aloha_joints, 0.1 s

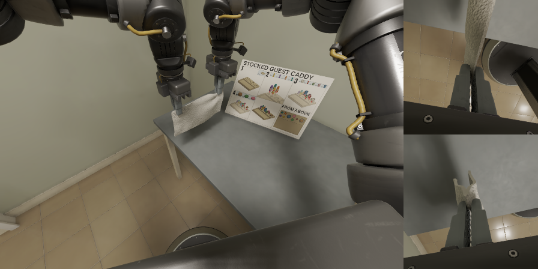R joints 126 10 -127 74 -73 42 30, 602 -181 256, -1 0 -100, -88 -47 0, 4. L joints 127 -4 -111 83 -70 39 115, 509 -9 255, 0 0 -100, -88 -47 0, 4. Torso joints 662. Base. Head -11 49. Camera 123 -16 555, 65 -13 -75, -20 -98 0
[2.209, -0.073, -1.943, 1.449, -1.230, 0.681, 2.010, 0.04, 2.194, 0.183, -2.213, 1.284, -1.274, 0.734, 0.522, 0.04, 0.662, 0.000, 0.000, 0.000, -0.200, 0.851]

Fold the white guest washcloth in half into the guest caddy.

[2.207, -0.078, -1.949, 1.439, -1.232, 0.686, 2.003, 0.00, 2.191, 0.178, -2.221, 1.274, -1.274, 0.735, 0.514, 0.00, 0.662, -0.002, 0.000, -0.005, -0.200, 0.850]
